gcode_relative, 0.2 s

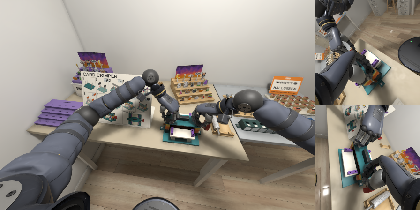R 492 -97 115, 0 -1 -100, 57 82 -1, 16, tips 15 31 123, 24 62 125, 5 62 124, -9 40 60, -21 39 55. L 476 52 116, -1 1 -100, 23 97 1, 17, tips 15 -31 124, 23 -63 125, 6 -62 124, -10 -40 60, -21 -40 54. Base. Camera 131 21 522, 72 18 -67, 25 -97 0

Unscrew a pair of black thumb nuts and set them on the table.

T1 G91 G1 X0.4 Y0.3 Z0.2 A0.0 B-0.1 C20.9 S1.2
T1 M100 (thumb) -0.6 -1.5 0.6
T1 M100 (ring) 0.1 -0.1 -1.6
T1 M100 (little) -0.2 1.2 -1.9
T2 G91 G1 X0.0 Y0.0 Z0.0 A-0.3 B0.0 C19.0 S1.6
T2 M100 (thumb) 0.6 -3.7 -1.7
T2 M100 (index) -0.1 1.2 0.1
T2 M100 (middle) 0.1 1.9 -0.8
T2 M100 (ring) 0.0 -1.0 -1.0
T2 M100 (little) -0.6 0.2 -1.5
